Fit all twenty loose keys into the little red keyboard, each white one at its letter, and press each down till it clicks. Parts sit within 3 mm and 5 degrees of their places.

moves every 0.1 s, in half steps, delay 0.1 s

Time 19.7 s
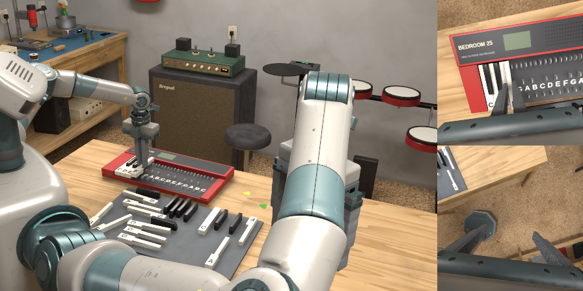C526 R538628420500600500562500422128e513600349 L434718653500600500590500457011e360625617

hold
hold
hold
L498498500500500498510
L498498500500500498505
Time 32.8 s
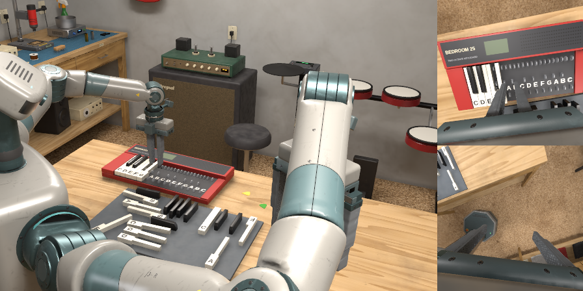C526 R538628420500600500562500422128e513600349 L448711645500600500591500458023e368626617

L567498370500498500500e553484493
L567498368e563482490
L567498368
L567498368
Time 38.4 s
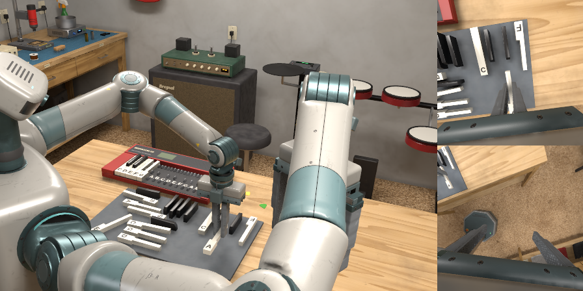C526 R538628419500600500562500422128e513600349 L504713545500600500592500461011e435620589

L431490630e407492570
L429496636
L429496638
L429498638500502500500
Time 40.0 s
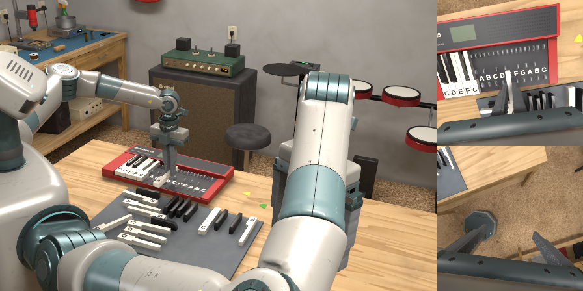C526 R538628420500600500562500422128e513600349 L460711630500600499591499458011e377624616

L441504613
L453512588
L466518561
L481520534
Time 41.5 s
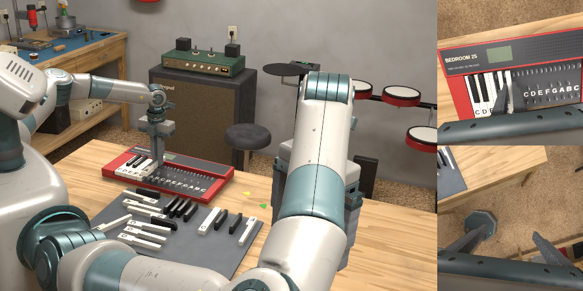C526 R538628420500600500562500422128e513600349 L448715653500600500591500458011e372629617

L500498498
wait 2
L498504500
L500512500
L500518498
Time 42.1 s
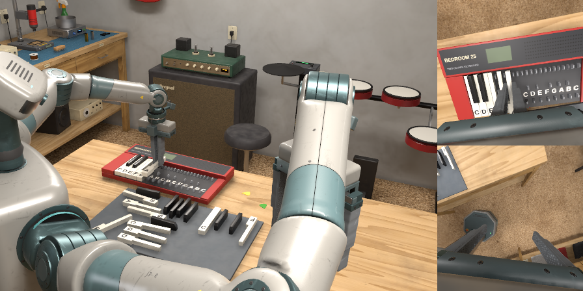C526 R538628420500600500562500422128e513600349 L448715653500600500591500458011e372629617

L500522498
L498522498
L498524500
L498528500
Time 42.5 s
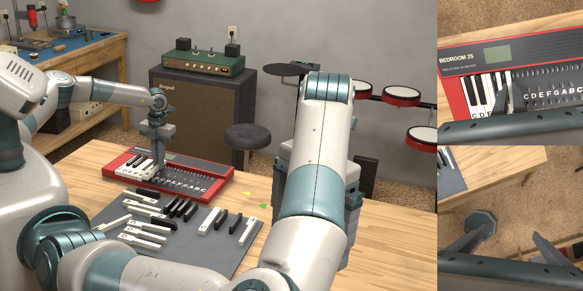C526 R538628420500600500562500422128e513600349 L448719653500600500591500458011e373630617

L498530500
L498526500
L498526500
hold
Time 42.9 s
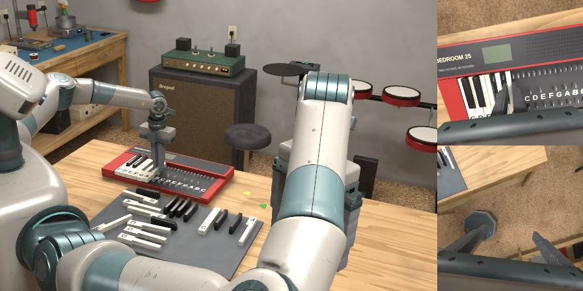C526 R538628419500600500562500422128e513600349 L448721653500600500591500458011e374632617

L498522500
L498508500
L498494500
L498490500
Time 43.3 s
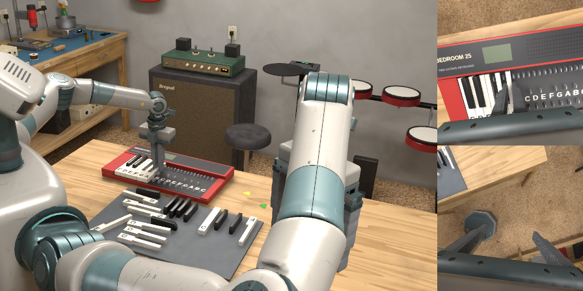C526 R538628419500600500563500422128e513600349 L448722653500600501591500458011e374632617

hold
hold
hold
hold
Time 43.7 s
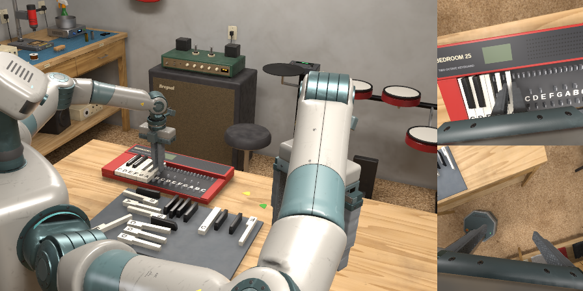C526 R538628420500600500562500422128e513600349 L448722653500600500591500458011e373632617

hold
L500490498500500500510
L500490498500500500505
hold
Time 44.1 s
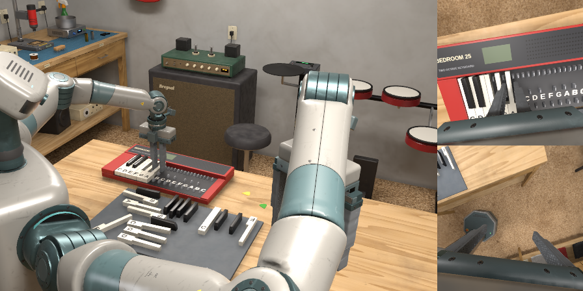C526 R538628420500600500562500422128e513600349 L449721653500600500591500458021e373632617

hold
L498486500
L498462500e504478498
L498444496500504500505
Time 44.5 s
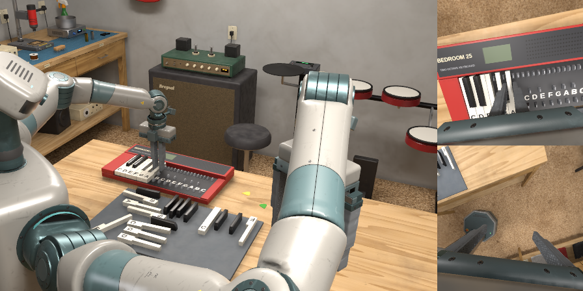C526 R538628420500600500562500422128e513600349 L448720653500600500591500458016e373631617

L495444487500512500500
L491458473500528500500
L486472456500546500500
L481482444500564500500
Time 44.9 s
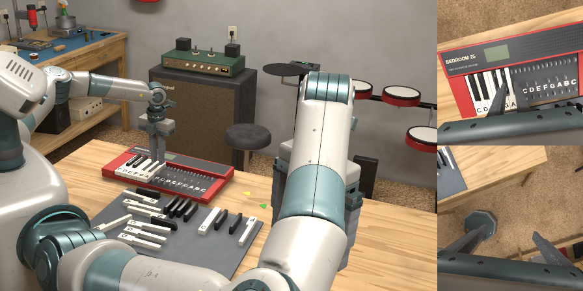C526 R538628420500600500562500422128e513600349 L448712650500600500587500450021e371627617

L476490431500576500500
L475494423498584500500
L475496421498588500500
L477498422498588500500e470494499
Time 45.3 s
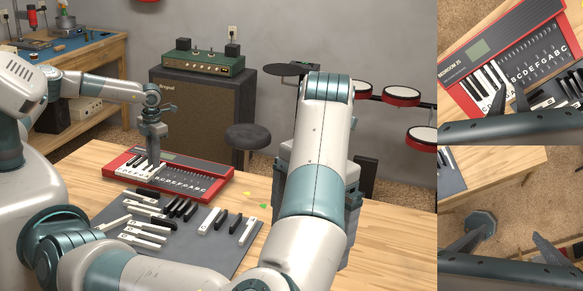C526 R538628420500600500562500422128e513600349 L445710640500600501560500420021e365626617

L477498422500588500500e474496500
L478498420500588500500e474498500
L476498419500588502500e476502500
L476500419498588502500e478502500
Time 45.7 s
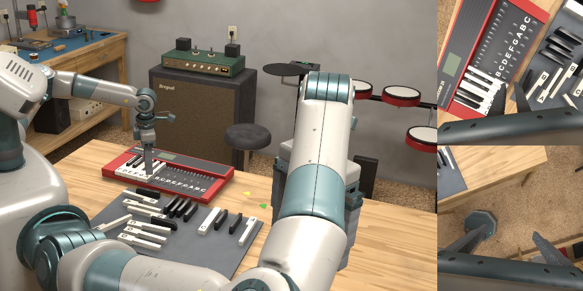C526 R538628420500600500562500422128e513600349 L442710628501600501515501401021e359625617

L475500421498588502500e484498498
L477500425498580500500
L479504430498564500500
L481510442498546500500
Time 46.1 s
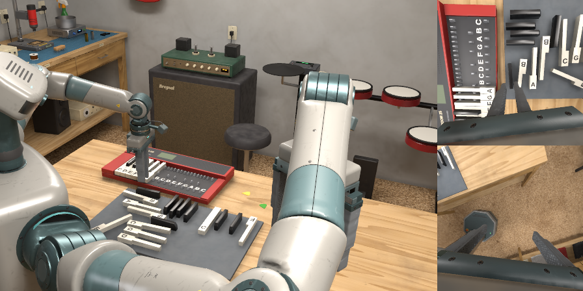C526 R538628420500600500562500422128e513600349 L439711615500600501469501405021e355625617

L484518456498528500500
L489522471500516500500
L493522485
L497518492
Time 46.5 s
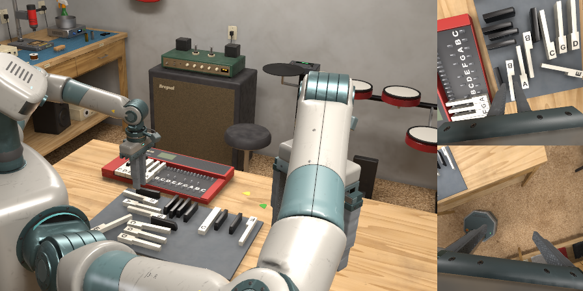C526 R538628420500600500562500422128e513600349 L437713608500600500453500412021e354626617

hold
hold
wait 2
L498506500
L500514500
